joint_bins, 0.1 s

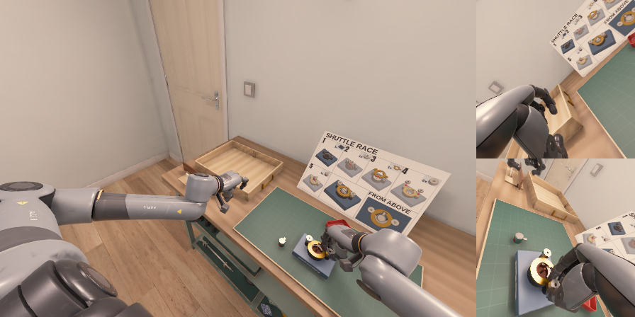R joints 38 53 -60 119 37 -56 37, 527 -59 875, 0 0 -100, 79 61 0, 10, tips 16 33 123, 25 61 125, 6 60 125, -13 41 59. L joints 8 85 -39 122 4 -33 72, 559 304 926, 34 6 -94, -92 21 -32, 20, tips 17 -21 108, 26 -72 109, 6 -44 75, -13 -40 66. Torso joints 668. Camera 127 44 1440, 71 41 -57, 50 -87 0

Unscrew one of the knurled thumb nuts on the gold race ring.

137 132 125 123 160 138 88 0 128 125 128 128 128 128 128 129 128 128 128 128 128 128 128 128 128 128 128 55 128 128 128 128 128 128 128 128 128 128 128 128 128
